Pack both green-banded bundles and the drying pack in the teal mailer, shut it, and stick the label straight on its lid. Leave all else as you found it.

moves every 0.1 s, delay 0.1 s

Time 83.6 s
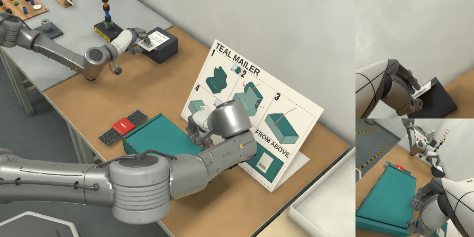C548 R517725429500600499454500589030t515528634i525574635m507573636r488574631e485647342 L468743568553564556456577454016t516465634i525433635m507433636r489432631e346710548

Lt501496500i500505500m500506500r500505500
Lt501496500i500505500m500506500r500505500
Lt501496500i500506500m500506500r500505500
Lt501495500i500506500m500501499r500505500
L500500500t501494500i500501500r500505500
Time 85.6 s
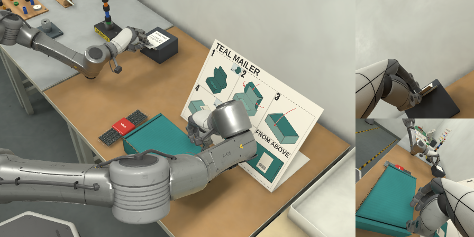C548 R517725429500600499454500589030t515528634i525574635m507573636r488574631e485647342 L469741568553564556456577454000t517457634i525443635m507443636r489445631e347708549

L497485497t500486495
L496482496t500487495i498509496m500505498r500501500
L496480496t499488495r500499501
L496477496t499488496
L495477495t499488496m499505498r500501500e500488505
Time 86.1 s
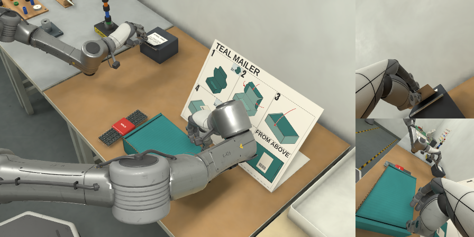C548 R517725429500600499454500589030t515528634i525574635m507573636r488574631e485647342 L467734567553564556456577454000t518455633i524444635m507443636r489447630e345706550

L496479495t499488496
L496485497t499488496
L498492498t499488495
Lt499488495
Lt498488495
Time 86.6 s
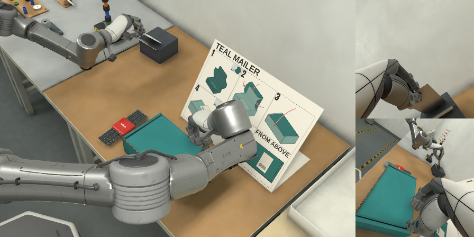C548 R517725429500600499454500589030t515528634i525574635m507573636r488574631e485647342 L466725565553564556456577454000t518455634i524443635m507443636r489448630e344701552

Lt498488496
L500498492501500499500t498488496
L502495480503500497500t498488496
L504493466505500495500t498488496e516514492
L506492454506500493500t498488496e521518489
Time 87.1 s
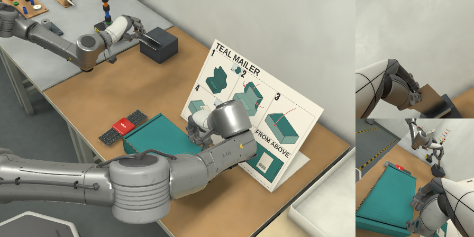C548 R517725429500600499454500589030t515528634i525574635m507573636r488574631e485647342 L467724560555561557458579456000t518455634i524444635m507443636r489448630e347704550

L508493447506501492500t497488495e527522484
L509494444506501493500t497488495e530524481
L508494444506500493500t497488495e532523479
L508495445506500494500t497488496i499508497e532522477
L508495445506501495500t497488496e532519476
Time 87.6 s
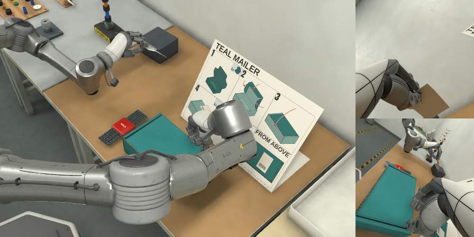C548 R517725429500600499454500589030t515528634i525574635m507573636r488574631e485647342 L471720532562546563469589466000t518455634i524444635m507443636r489448630e362716541

L507495445505501496500t497488496e532517474
L507494445503501496500t497488495e532516472
L507494445502501497500t496489495e533514470
L507495446502501498500t496489495e532513469
L506495446502501499500t496489496
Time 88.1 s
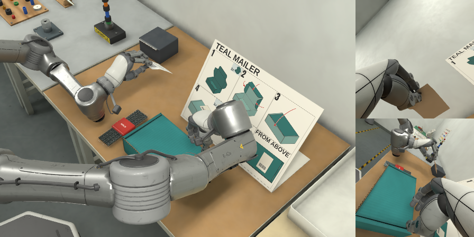C548 R517725428500600499454500589030t515528634i525574635m507573636r488574631e485647342 L476717503566538565474593472000t518455633i525444635m507443636r489448630e379724526

L505495446501502500500t496488496e523521460
L504496445t496488496e516527454
L504497446499502501500t496488496e514525451
L504497446498502502500t496488496e517515454
L505498447497502503500t496488496e521507456
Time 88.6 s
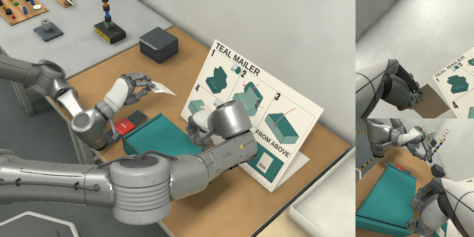C548 R517725428500600500454500589030t515528634i525574635m507573636r488574631e485647342 L480715473567538563473592473000t518455634i525444635m507443636r489448630e389735502

L506500447497502504500t495488496e522504455
L508501447496501505500t495489495e520502453
L510503447495501506500t495489495e520497452
L511506453495501505500t495489495e522489462
L511510462496501505500t495489496e523483474
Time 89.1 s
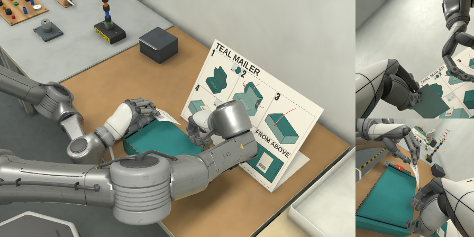C548 R517725428500600500454500589030t515528634i525574635m507573636r488574631e485647342 L485717445565548559464588468000t518456633i525444635m507443636r489448630e401734478

L508515475497501504500t495488496e517485486
L502519489t495488496e509491497
L497521497t495488496e504495503
L495520498t494489496e503496503
L494519496t494489496e501498500
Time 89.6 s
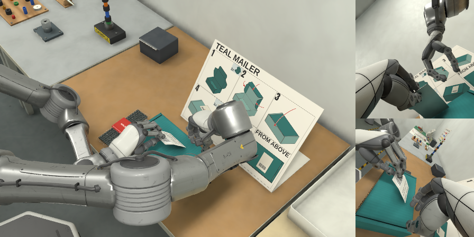C548 R517725429500600499454500589030t515528634i525574635m507573636r488574631e485647342 L487727435563552557461585465000t518456634i525444635m507443636r489448630e406730475

L492517495t494488496e497503497
L492516494t494488496e495507495
L493515496t494488496
L496510498499500500500t494489495
L497504499t494489495
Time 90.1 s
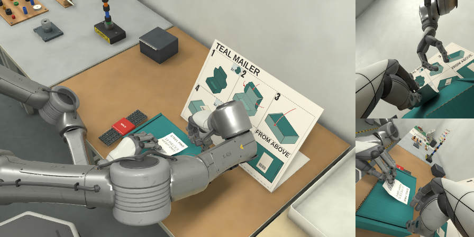C548 R517725428500600500454500589030t515528634i525574635m507573636r488574631e485647342 L484736433563552557461585465000t518455634i525444635m507443636r489448630e404732473

Lt494489495
Lt494488496
Lt495488496
Lt495488496
Lt494488496
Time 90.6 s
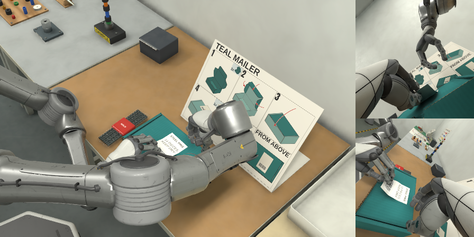C548 R517725428500600500454500589030t515528634i525574635m507573636r488574631e485647342 L484737432563553557461585465000t518456634i525444635m507443636r489448630e404733473

Lt494488496
L498498501t494488496
Lt494488495m500505497
Lt494488495
Lt494489495
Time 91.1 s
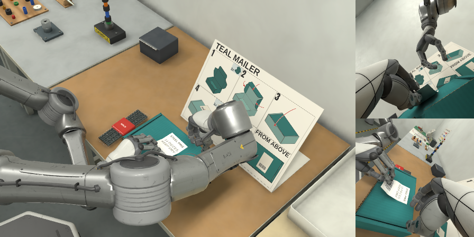C548 R517725428500600500454500589030t515528634i525574635m507573636r488574631e485647342 L484737433563553557461585465000t518455634i525444635m507443636r489448630e404732473

R496499501 L498499500t494489496
R488503506 Lt494488496
R479508511 Lt495488496
R472512515 Lt494488496
R468513518 Lt494489496m499505498
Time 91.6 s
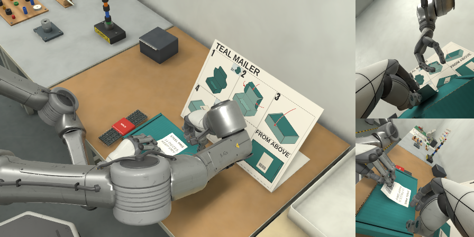C548 R513727431500600499454500589030t515528634i525574635m507573636r488574631e485647342 L484737433563553557461585465000t518455634i525444635m507443636r489448630e404733473

R466514519501501500500 Lt494489496
R468515517 Lt494488496
R475517513 Lt494488495
R483518509500500500500 Lt494488495
R490516505 Lt494489495
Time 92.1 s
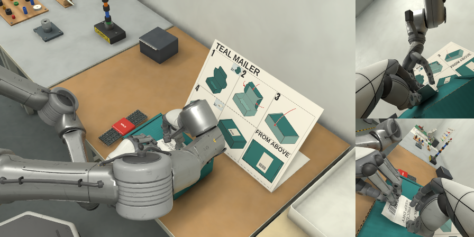C548 R497737440500600500455500589030t515528634i525574635m507573636r488574631e486650346 L484737432563553557461585465000t518455634i525444635m507443636r489448630e404733473

R496513502 Lt494488496
R498507500 Lt495488496
Lt495487495
R499505499 Lt495486495
Rt500499501 Lt495486495
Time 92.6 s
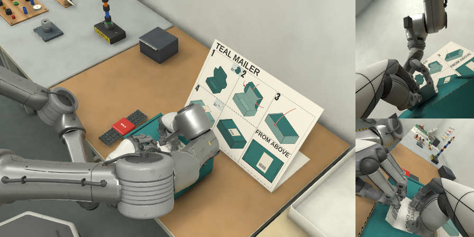C548 R496740441500600500455500589029t515528634i525573635m507573636r488574631e487651347 L484737433563553557461585465000t517456634i525444635m506444636r489448630e404733473

Lt496490496i499506498m500504498
R501505501i500500501 L499496500t499497499i500502499m500501499
R503505504 L500495501t500501500i500499500m500499500
R505505505 L500494501r500499500
R506504505t500499501 L500495502t500500499i500498500m500498500r500498500
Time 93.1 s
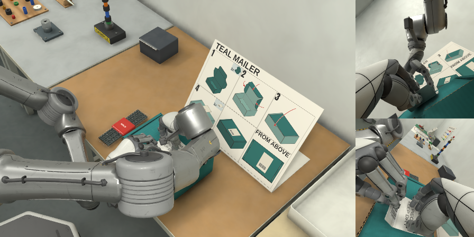C548 R496740442500600500455500589029t515528634i525572635m507573635r488574631e487652349 L484736433563553557461585465000t517459635i525444635m507443636r489448630e404732473

R505504504i500502500m500501500 L500495502r500498500
R504504503i500502500 L500496502t500503500i500497500m500497500r500496500
R503504502 L500497501t499508500i500493500m500492500r500491500
L499498500t498512500i500490500m500490500r500490500
Ri500501500m500502501 L498499500t498513500i500491500m500491500r500489501
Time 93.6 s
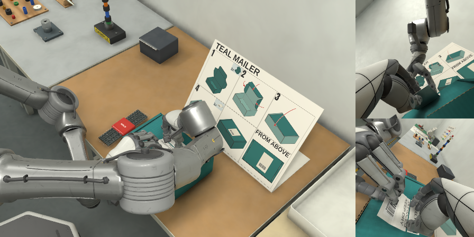C548 R498740443500600500455500589029t515528635i525574636m507573635r488574631e487653350 L485734433563553557461585465006t517461634i525440635m507439636r489442630e405732474

Rt500498500 L496499499t498510500r500492501
Rm499502501 L495499498t499506500
L494498496r500498500
L494498496t500501500
Rm500503501 L493498495t500499500
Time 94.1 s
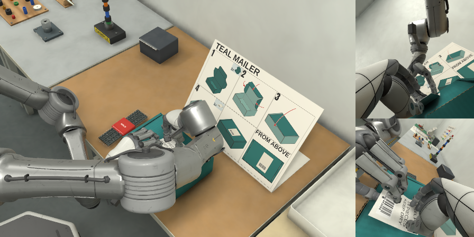C548 R499740444500600500455500589030t515528634i525574635m506573635r488574631e487653350 L484735433563553557461585465029t514475634i525431635m507430636r489430631e404732473

L493498495t500498500
L493497494t500498500
L494497495t500498499
Lt500498499
Lt500498499
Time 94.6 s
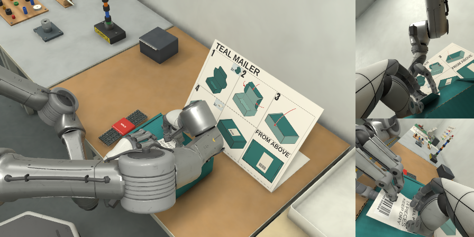C548 R499740444500600500455500589030t515527634i525574635m506574635r488574631e487653350 L483735432563552557461585465026t515472634i525431635m507430636r489430631e404732473

Lt500498500
Rm501503501
Rt500499500 Lt500498500
Rm501502502
Ri500500501m500502502 L497499499
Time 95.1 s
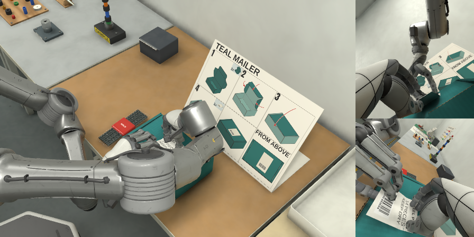C548 R499740444500600500455500589030t515528634i525574635m507574635r488574631e487653350 L482734431563553557461585465024t515470634i525431635m507430636r489430631e404732472

L497499498
L496499497
Ri500500499 L496498497
L496498496
L495498496
